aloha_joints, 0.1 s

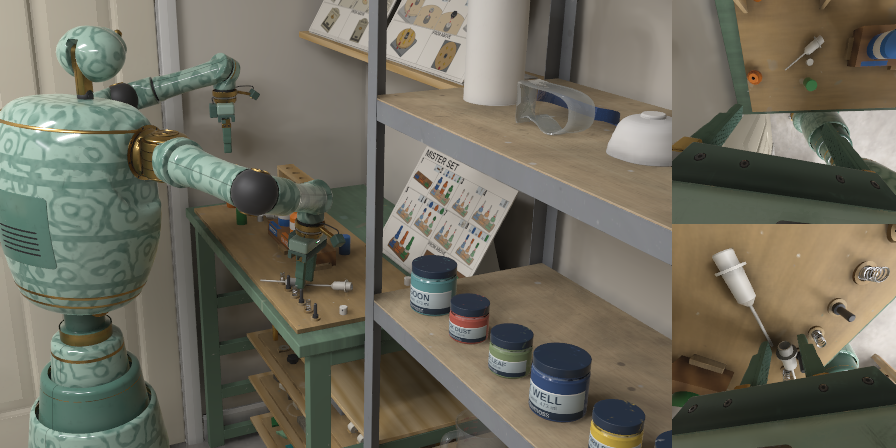R joints 96 110 -111 123 -119 83 -108, 255 -477 38, 0 12 -99, -99 -12 -1, 37. L joints 99 -3 -71 52 129 -134 53, 568 -8 233, 1 0 -100, -76 -64 0, 110. Torso joints 320. Base. Camera -1301 -1531 873, 80 49 -35, 53 -85 0
[1.733, -0.044, -1.240, 0.913, 2.247, -2.333, 0.928, 1.00, 1.680, 1.923, -1.929, 2.153, -2.079, 1.452, -1.891, 0.34, 0.320, 0.000, 0.000, 0.000]

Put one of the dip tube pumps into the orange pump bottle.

[1.733, -0.045, -1.240, 0.912, 2.246, -2.333, 0.927, 1.00, 1.679, 1.922, -1.936, 2.151, -2.080, 1.440, -1.886, 0.34, 0.320, 0.000, 0.000, 0.000]
